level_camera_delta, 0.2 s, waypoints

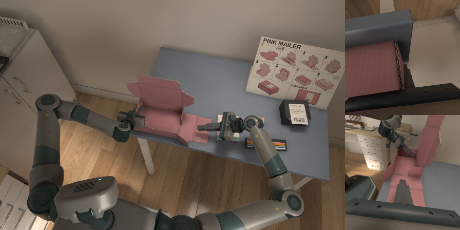R 104 1140 600, -84 50 21, 24 -1 97, 0. L -201 1177 744, 19 53 83, -97 -2 24, 9. Base. Camera 1207, -2 86 51, 100 3 0

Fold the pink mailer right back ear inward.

R493507437499499500500 L500504501504500502491 B500500500
